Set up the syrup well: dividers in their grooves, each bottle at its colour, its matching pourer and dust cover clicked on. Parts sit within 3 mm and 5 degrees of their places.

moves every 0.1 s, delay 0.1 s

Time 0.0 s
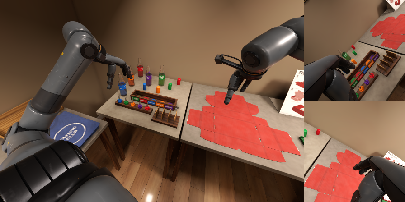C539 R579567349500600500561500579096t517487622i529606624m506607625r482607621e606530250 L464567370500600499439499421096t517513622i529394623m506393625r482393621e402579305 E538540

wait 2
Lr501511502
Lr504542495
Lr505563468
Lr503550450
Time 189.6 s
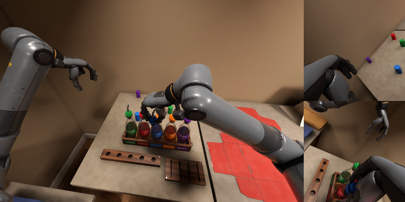C540 R502581331495600504412494547026t516523624i525564625m506566625r486543557e598577287 L428568364502600506463506407064t516494623i527413625m506413625r487460566e389582279 E508541

R507501525t502515497
R504510513
R501515504t502514497i499493498m500495498
R501510500t502512498i500494499
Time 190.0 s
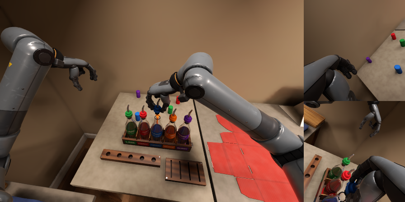C541 R505583339496600503412495547026t516523624i525564625m506566624r486543557e598578287 L428568364502600506464506407064t516494623i527413625m506413625r487460566e389582279 E508541

R500503500
R500501500
Rt501512498m500495499
hold
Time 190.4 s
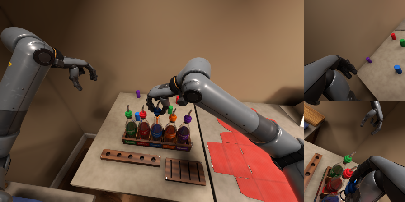C540 R505585339496600504412495547026t516523624i525564625m506566624r486543557e598578287 L428568364502600506463506407064t516494623i527413625m506413625r487460566e389582279 E508541

hold
R500504500498500498500
R500509500497500497500
R500510501498500498500
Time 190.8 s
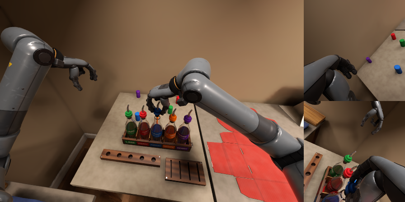C540 R505585340497600502412496547026t516523624i525564625m506566625r486543557e598578287 L428568364502600506463506407064t516494623i527413625m506413625r487460566e389582279 E508541

R500509501
hold
R500501499
hold
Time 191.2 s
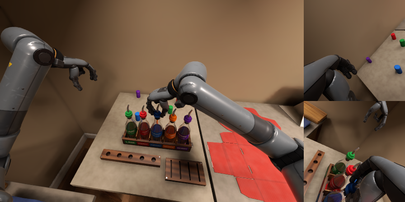C540 R505589340499600501412499547026t516523624i525564625m506566625r486543557e598579287 L428568364502600506463506407064t516494623i527413625m506413625r487460566e389582279 E508541

hold
R501505500t501514497i499492498m500494498
R501511500t502523494i499488496m500490496r500500501
R500513499t503529491i499485495m500487494
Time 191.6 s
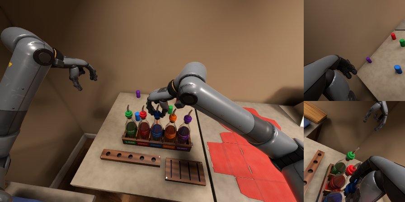C540 R505591340499600501412499547026t516523624i525564625m506566625r486543557e598580286 L428568364502600506463506407064t516494623i527413625m506413625r487460566e389582279 E508541

R500512499m500486494
R500511500t504530490i499485495r500500499
R500515500t504534488i499483494m500485494
R500519500t505537486i498481493m500483493
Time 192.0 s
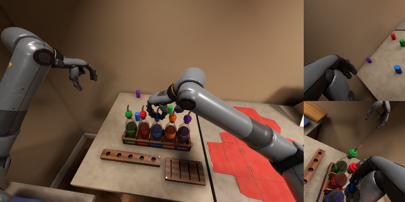C540 R505593340498600502412498547024t515524624i525563625m506565624r486543557e598581286 L428568364502600506464506407064t516494623i527413625m506413625r487460566e389582279 E508541

R500521500t506540483i498480492m500481492
R501521500
R500501503499500500500t506540484
Rm500482493
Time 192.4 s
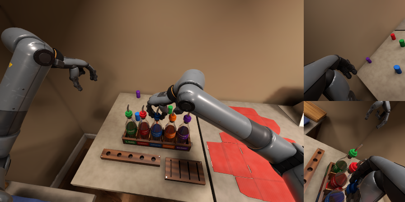C540 R505594341498600503412497547023t515524623i525562624m506565624r486543556e598581286 L428568364502600506463506407064t516494623i527413625m506413625r487460566e389582280 E508541

hold
hold
hold
R500502500
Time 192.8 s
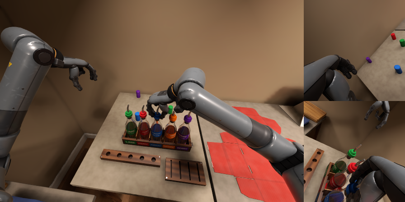C540 R505593340498600502412497547024t515524623i525562624m506565624r486543556e598581286 L428568364502600506463506407064t516494623i527413625m506413625r487460566e389582279 E508541

Rt506538485i498481493
Rt503520495i499491497m500491497
Rt500499500i500500499m500499500
Ri500501500m500501500
